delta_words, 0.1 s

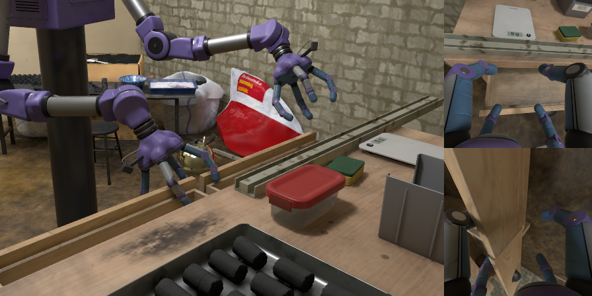R -73 554 1082, 55 82 -15, -4 20 98, 137, tips 0 -80 179, 77 0 179, 0 77 179, -84 -9 178. L 282 386 1352, 42 69 -59, -12 -60 -79, 122, tips 0 71 179, 70 0 179, 0 -70 179, -70 0 179. Camera 1297, 1 37 93, 100 -4 0

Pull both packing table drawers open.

R left 45 down 3 away 43 tipright 1 close 16t500506501i501500500m500501500r514515500 L away 1 tipaway 0 open 1t500499499i500500500m500500500r500500500
